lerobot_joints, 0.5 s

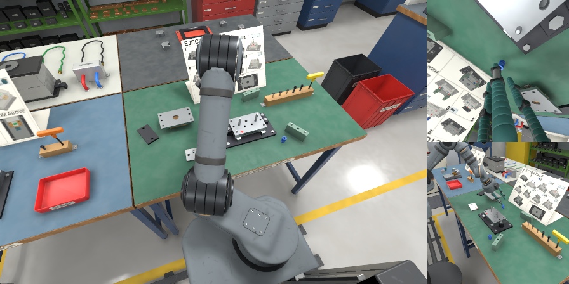R joints -41 67 39 111 89 11 -21, 653 -69 70, 52 -7 -85, -84 10 -53, 47. Torso joints 775. Base. Camera 8 146 748, 54 -18 -82, -31 -95 0
{"j1.pos": -41.3, "j2.pos": 66.8, "j3.pos": 38.7, "j4.pos": 111.1, "j5.pos": 88.9, "j6.pos": 11.1, "j7.pos": -20.8, "grip.pos": 36, "t1.pos": 774.6, "forward.pos": 0.0, "left.pos": 0.0, "turn_left.pos": 0.0}

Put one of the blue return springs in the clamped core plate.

{"j1.pos": -44.6, "j2.pos": 70.7, "j3.pos": 44.3, "j4.pos": 105.8, "j5.pos": 90.7, "j6.pos": 11.4, "j7.pos": -23.3, "grip.pos": 36, "t1.pos": 774.6, "forward.pos": 0.0, "left.pos": 0.0, "turn_left.pos": 0.0}
